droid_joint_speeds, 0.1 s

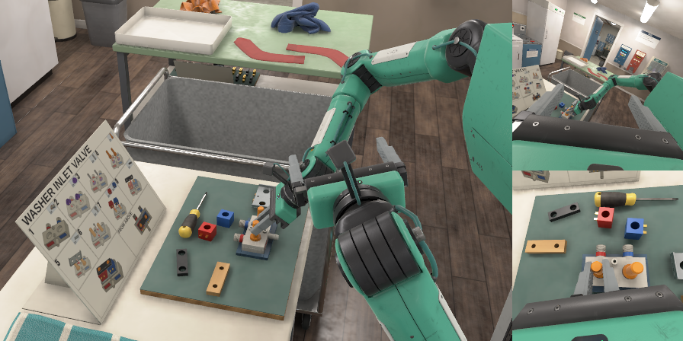R joints 24 59 -65 116 6 -65 -95, 510 -337 85, 61 -16 -77, -25 -97 0, 16. L joints 44 22 -6 109 -66 86 -19, 518 124 596, -14 -99 -7, -97 12 21, 110. Torso joints 860. Base. Camera 786 742 1028, -20 -80 -57, -98 22 4

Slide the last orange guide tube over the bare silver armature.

[-0.02, 0.04, 0.02, -0.01, 0.01, 0.10, 0.05, 0.76, 0.00, 0.00, 0.00, -0.01, 0.00, 0.00, 0.00, 0.00, -0.001, 0.000, 0.000, 0.00]
